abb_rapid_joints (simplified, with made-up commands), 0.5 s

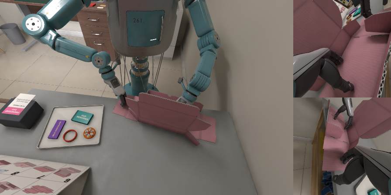R joints 58 56 -86 119 31 -53 51, 415 -185 761, -9 -3 -100, 89 45 -10, 54, tips 15 13 124, 21 85 126, 4 80 125. L joints 57 17 -59 65 63 -51 -26, 582 57 756, 2 0 -100, -54 84 -1, 78, tips 13 1 124, 22 -93 125, 3 -90 125. Torso joints 273. Base. Camera 886 -166 1333, -61 17 -77, 21 98 5
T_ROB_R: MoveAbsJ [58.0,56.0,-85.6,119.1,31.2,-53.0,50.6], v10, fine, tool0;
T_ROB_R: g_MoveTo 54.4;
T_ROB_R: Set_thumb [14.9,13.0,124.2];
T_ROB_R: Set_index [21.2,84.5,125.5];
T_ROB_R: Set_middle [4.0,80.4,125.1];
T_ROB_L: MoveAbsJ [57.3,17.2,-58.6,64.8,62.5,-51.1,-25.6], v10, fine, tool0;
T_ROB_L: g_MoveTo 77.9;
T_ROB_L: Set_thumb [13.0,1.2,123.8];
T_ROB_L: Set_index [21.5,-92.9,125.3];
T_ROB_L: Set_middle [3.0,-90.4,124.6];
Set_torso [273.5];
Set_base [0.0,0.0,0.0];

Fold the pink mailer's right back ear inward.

T_ROB_R: MoveAbsJ [55.9,59.3,-80.7,120.3,31.5,-49.8,59.6], v50, fine, tool0;
T_ROB_R: g_MoveTo 50.1;
T_ROB_R: Set_thumb [14.7,13.3,124.8];
T_ROB_R: Set_index [21.1,77.7,125.1];
T_ROB_R: Set_middle [4.0,79.8,125.1];
T_ROB_L: MoveAbsJ [56.9,16.1,-59.2,63.0,62.9,-51.4,-26.4], v30, fine, tool0;
T_ROB_L: g_MoveTo 77.2;
T_ROB_L: Set_thumb [20.5,-4.3,124.9];
T_ROB_L: Set_index [21.6,-92.8,125.3];
T_ROB_L: Set_middle [6.3,-100.3,126.8];
Set_torso [272.5];
